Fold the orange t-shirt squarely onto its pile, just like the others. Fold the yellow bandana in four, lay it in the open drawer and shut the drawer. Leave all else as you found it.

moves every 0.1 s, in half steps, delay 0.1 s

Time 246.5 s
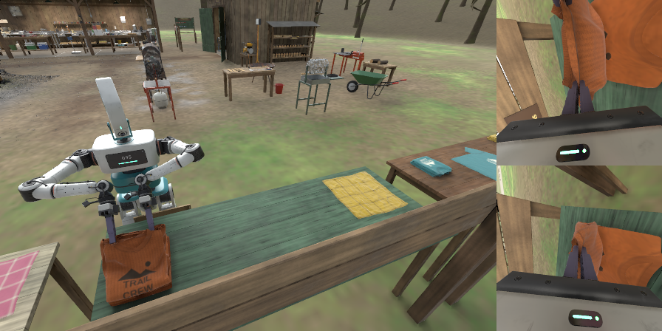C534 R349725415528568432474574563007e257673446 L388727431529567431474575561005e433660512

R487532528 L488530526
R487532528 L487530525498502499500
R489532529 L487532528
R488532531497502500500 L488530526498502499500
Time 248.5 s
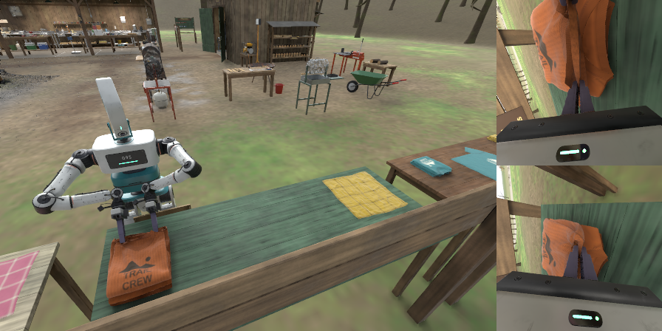C534 R339756439528563428477577559007e259694448 L379756452528563428477578558005e427680504

hold
hold
R498506506498500499500 L499506504498500499500
R496512509497500498500 L497512508
R496514509 L496512509497500498500
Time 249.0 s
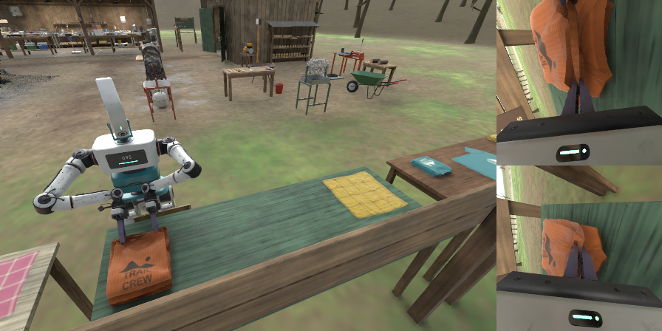C534 R339758440529562427477578558007e260696448 L379758453529562427477578558005e427682504

R496512509498500499515 L497510508497500498517
L498508506
hold
hold
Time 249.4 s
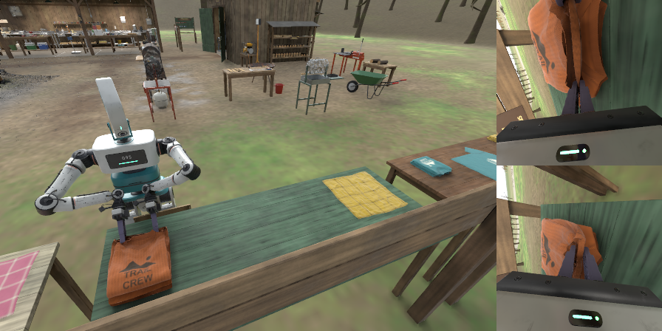C534 R338759441529562427478579557022e260697448 L378759455529561426478579557020e426684503

hold
hold
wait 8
R499500504 L499500504502500501500e498494499
R497500510 L497500508e497496498
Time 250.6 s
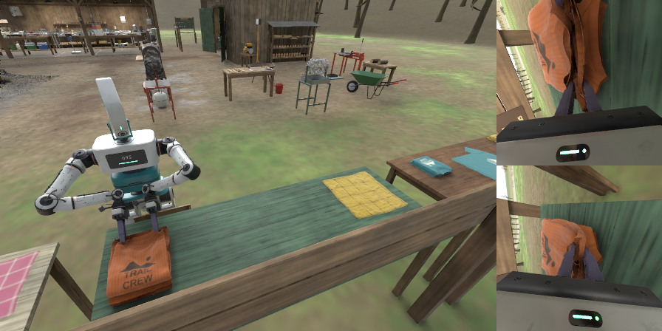C534 R338759441529562427478579557022e260697448 L378759455529561427477579557022e426683503

R494500518502500501500e507500500 L494500515502500501500e498502496
R491498523503500502500e507498500 L492500524504500501500e500504497
R490496527503500502500e506500499 L489496529506500502500e498500499
R489496532506500502500 L488494531506500502500e500496497
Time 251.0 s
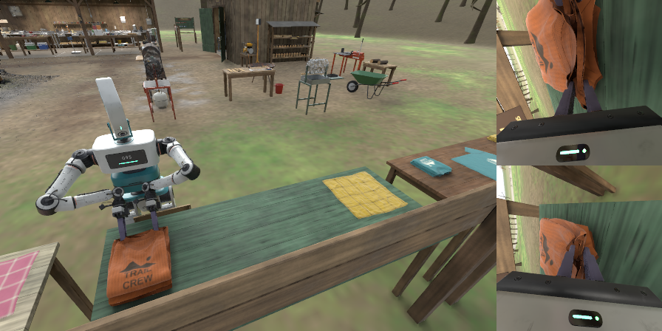C534 R336759446528563428477577559022e261698448 L376759460528564428477577559022e425683503

R486492532509502504500 L488492533509500504500
R486490532514500505500 L487490535514500505500
R488484533517500507500 L486484537517500507500
R486478532521500508500 L484478538521500508500
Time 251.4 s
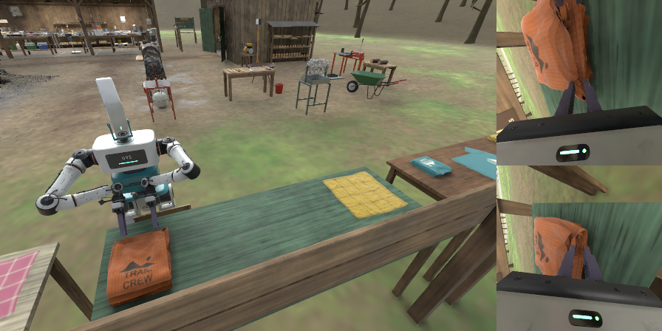C534 R333756453525571434474570566022e261697448 L373756467525572435474570567022e426681504

R489474529523500509500 L488474533524500508500
R492470521525500511500 L491470523526500509500
R496466509526502512500 L496468512525500511500
R498464499525502511500 L502464501525500511500
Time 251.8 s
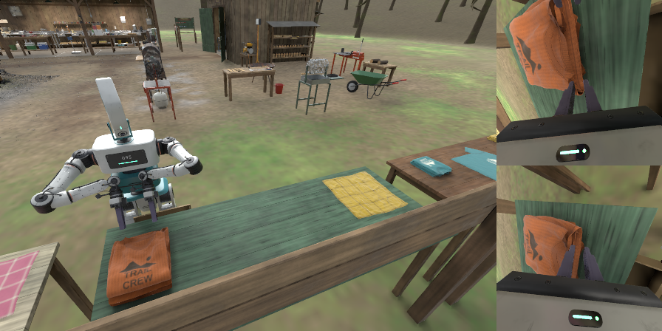C534 R331749458519584449469554578022e259691447 L371750473520584449469554578022e431674508

R502462491526500509500 L506460492526498509500
R504458481526500509500 L508458486526500509500
R507454470523500509500 L512454477523500509500
R510452465523500509500 L515452469523500509500
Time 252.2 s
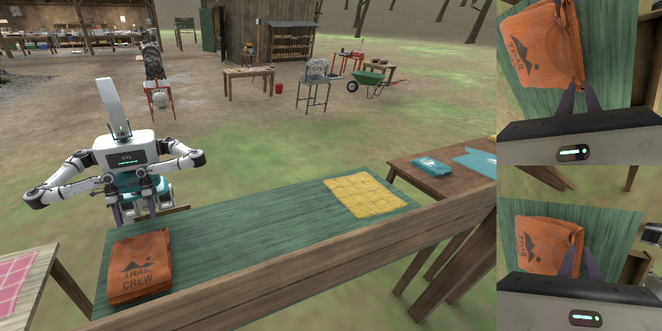C534 R332740454513593466466536587022e256684446 L373740470514593466466536587022e436667513

R511454461521500508500 L516454465520500510500
R511458461518500506500 L518458466517500507500
R510468470512500504500 L515468473512500504500e497484500
R506482482506500502500 L507482483508500503500e496486499
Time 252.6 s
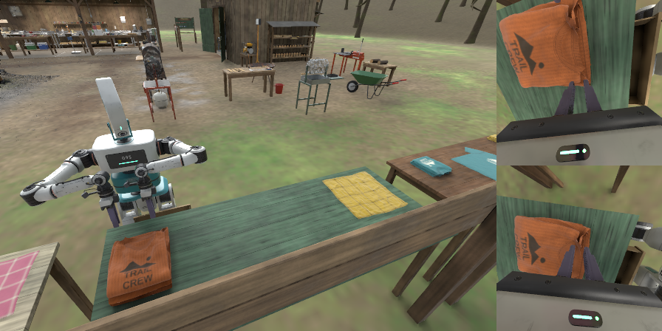C534 R335731446508598480465522591022e257679446 L377731463508598480464522591022e436663515

R502492491502500501500e504490498 L503492492
hold
hold
hold
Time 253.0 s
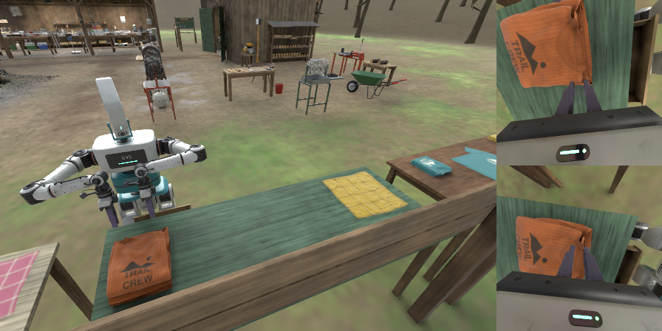C534 R335730445507598480464521591022e257677446 L377730462507598481464520591022e436662515

hold
hold
L501502498
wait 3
R505500489 L504500488
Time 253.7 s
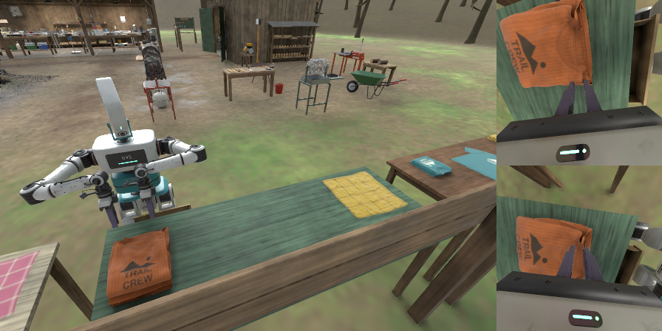C534 R335730445508598480465521591022e257677446 L377730461507598481464521591022e436662515

R513500475497500500500 L509500474498500499500
R522504454496500499500 L514502453497500498500
R529504437494500498496 L518504434494500498496
R537508423492500497500 L523508418492500497500
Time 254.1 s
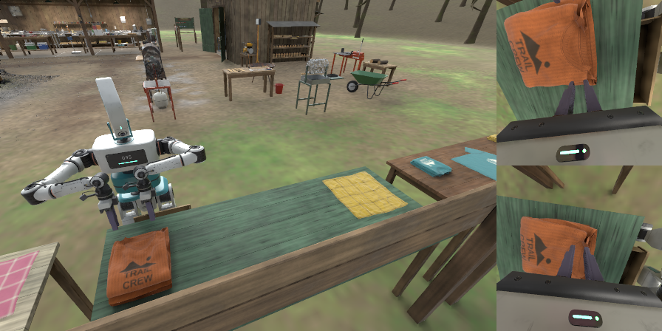C534 R338730438508597478465523591022e260678446 L379730454508597479464522591022e434664512

R540510415491500496492 L526510410491500496492
R540514415491500496500 L526512410491500496500
R539516420491500496497 L527514413490500497497e478510479
R537518423491498496500e532502501 L526518417488500496500e475510477
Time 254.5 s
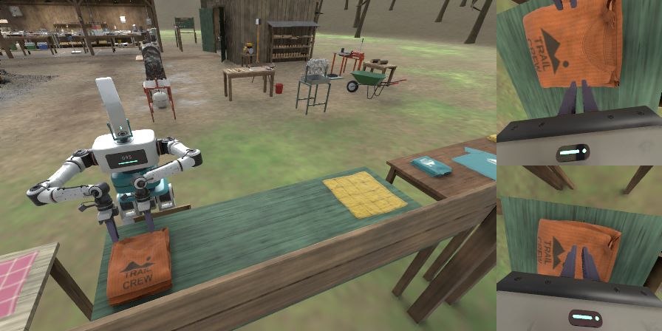C534 R347733419510596473465529589011e268679446 L385733434511596474465528589011e429667506

R536520424491500496500 L524518421489500495500e472516474
R535520429491500496500 L521520424491500496500e472516477
R534524433491500496497 L520522428490500497497
R533524435489500495500 L519522430490500497500
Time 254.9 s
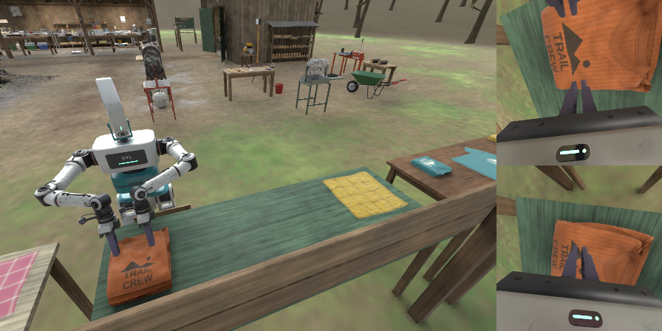C534 R355737403512594467466535587006e276681446 L390737417513594468466535587006e422670501

R532526436489500495500 L518524431490500497500
R532532436491500496500 L518532431490500497500
R532538439491500496500 L518538434491500496500
R526540447491500496500 L516540445491500496500
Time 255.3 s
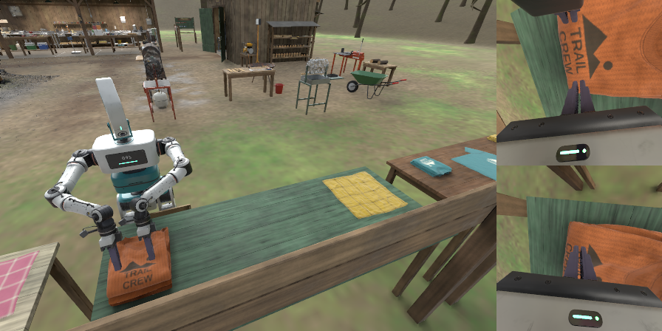C534 R362744389515591462467541585006e286684448 L395744402515591462466541585006e414677496

R518540461492500497500 L510540460492500497500
R511538481 L504538478494500498500
R506538495496498499500 L502536491
R503534500 L501534498
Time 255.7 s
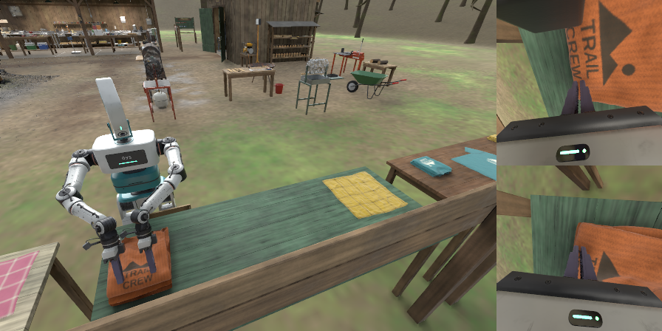C534 R365753382516589458467545583006e291689450 L397753395517589458467545583006e409683494

R500528500500500500500 L500528500
R499518502 L499518502
R498508503503500500500 L499508502502500501500
R496504505 L498504506e500494497
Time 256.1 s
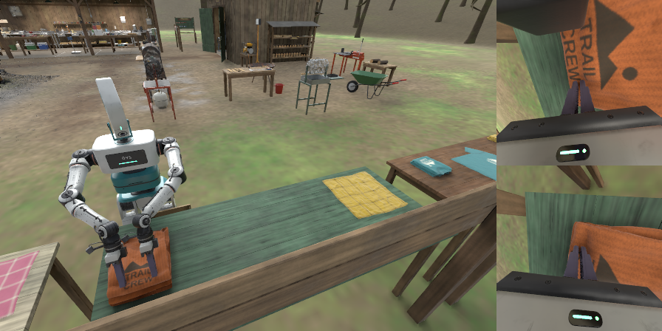C534 R365758383516589458467545583006e291691451 L397758395517589458467546583006e409685494

R496502509502500501500 L495502511503500502500
R494502515503500502500 L494500515
R493500520 L493498520504500501500
R491500523504500501500e480494493 L492500524
